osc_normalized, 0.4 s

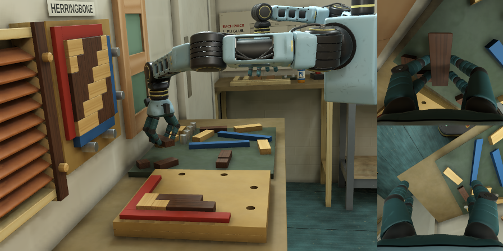R 493 -197 248, 0 0 -100, 0 100 0, 112, tips 19 -66 131, 19 66 131, -19 66 131, -19 -66 131. L 583 297 88, 1 0 -100, -26 -97 0, 31, tips 18 24 131, 19 -23 131, -19 -24 131, -19 23 131. Base. Camera -368 1252 462, 64 -73 -24, -76 -64 -7

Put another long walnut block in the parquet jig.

[-0.001, 0.006, 0.001, 0.000, 0.000, 0.000, -1.00, 0.000, 0.000, 0.000, 0.000, 0.000, 0.000, 0.000, 0.000, 0.000, 0.000, 0.000, 0.000, -0.410, 0.386, 0.007, -0.003, 0.003, 0.298, 0.71, 0.000, 0.000, 0.000, 0.000, 0.000, 0.000, 0.000, 0.000, 0.000, 0.000, 0.000, 0.000, 0.000, 0.000, 0.000]
